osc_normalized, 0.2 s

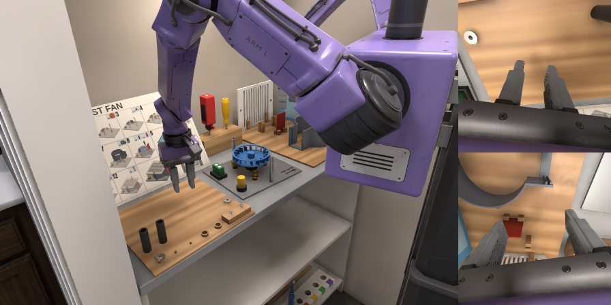R 432 -362 172, 0 0 -100, 0 100 0, 82. L 479 201 98, 0 0 -100, 54 84 0, 31. Base. Camera -16 702 522, 51 -74 -44, -84 -55 -5

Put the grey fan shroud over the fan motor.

[0.000, 0.000, 0.000, 0.000, 0.000, 0.000, -0.74, -0.055, 0.274, 0.010, 0.013, 0.005, -0.055, 0.35, 0.000, 0.000, 0.000]
